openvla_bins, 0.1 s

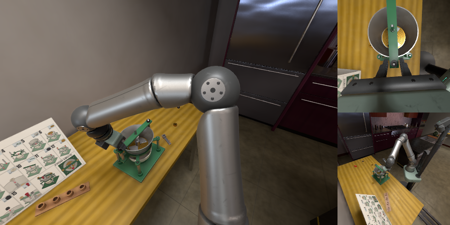R -206 138 610, 16 54 83, 89 29 -36, 32. Base. Camera 703, 0 -78 -62

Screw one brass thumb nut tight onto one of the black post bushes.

126 123 128 126 127 127 75 128 128 128
